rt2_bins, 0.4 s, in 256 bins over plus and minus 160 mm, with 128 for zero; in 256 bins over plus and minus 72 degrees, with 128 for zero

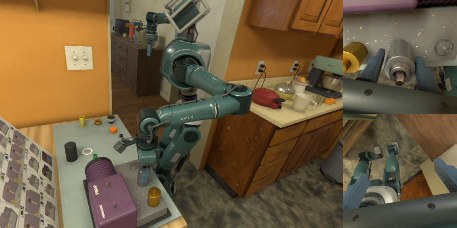R 252 -244 345, 0 0 -100, 0 -100 0, 110. L 181 591 108, 0 0 -100, 23 -97 0, 49. Base. Camera 157 1067 604, -8 -88 -47, -99 1 13

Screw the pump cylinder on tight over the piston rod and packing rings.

0 128 128 128 128 128 128 0 128 128 128 128 128 216 140 128 128 128
